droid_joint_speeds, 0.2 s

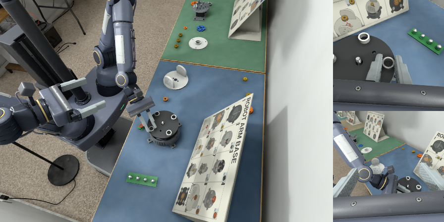R joints -10 -22 -11 114 49 66 96, 332 -126 379, 37 88 -28, 92 -39 -1, 110. L joints -19 29 17 130 36 -29 129, 439 -44 101, 67 -46 -58, -57 -82 0, 22. Torso joints 467. Base. Camera 728 -330 813, -31 45 -84, 89 45 -9

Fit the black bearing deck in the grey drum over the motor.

[0.00, 0.00, 0.00, 0.00, 0.00, 0.00, 0.00, 0.00, 0.02, 0.02, 0.01, 0.01, -0.04, -0.03, 0.02, 1.00, 0.000, 0.000, 0.000, 0.00]
